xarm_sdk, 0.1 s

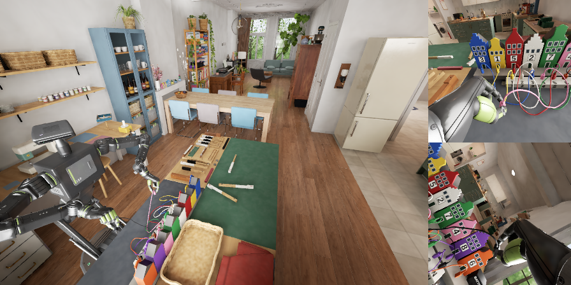R 536 -219 274, 67 -20 -71, 72 41 56, 1, tips 15 36 124, 16 59 126, 6 45 63, -10 43 56, -22 42 51. L 467 169 111, 21 -45 -87, -92 -39 -2, 1, tips 15 -36 124, 16 -59 125, 7 -46 62, -10 -43 56, -22 -42 50. Base. Camera 1191 -595 1077, -27 82 -51, 95 31 -2
right.set_servo_cartesian([536.4, -219.1, 274.5, 142.0, 25.1, 101.6])
right.set_gripper_position(10)
right.move_thumb(14.9, 35.8, 124.4)
right.move_index(15.7, 58.7, 125.8)
right.move_middle(6.5, 45.0, 62.5)
right.move_ring(-9.8, 43.0, 56.3)
right.move_little(-22.2, 41.6, 50.8)
left.set_servo_cartesian([467.5, 169.1, 111.2, -178.7, -29.8, -67.7])
left.set_gripper_position(10)
left.move_thumb(15.3, -36.2, 123.9)
left.move_index(16.2, -59.2, 125.4)
left.move_middle(6.6, -45.5, 62.4)
left.move_ring(-10.1, -42.9, 55.5)
left.move_little(-22.1, -42.0, 50.5)
base.move(0.0, 0.0, 0.0)

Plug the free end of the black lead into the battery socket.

right.set_servo_cartesian([546.1, -212.7, 324.4, 139.3, 28.3, 101.3])
right.set_gripper_position(4)
right.move_thumb(16.2, 42.3, 122.3)
right.move_index(16.7, 52.2, 123.8)
right.move_middle(6.4, 45.3, 63.3)
right.move_ring(-10.0, 42.3, 56.9)
right.move_little(-21.3, 41.6, 51.8)
left.set_servo_cartesian([468.7, 159.4, 114.8, -180.2, -37.0, -65.6])
left.set_gripper_position(0)
left.move_thumb(17.3, -48.2, 119.9)
left.move_index(17.9, -47.4, 121.5)
left.move_middle(6.6, -45.5, 62.3)
left.move_ring(-10.2, -42.4, 56.0)
left.move_little(-21.7, -42.0, 50.5)
base.move(0.1, -0.1, 0.0)
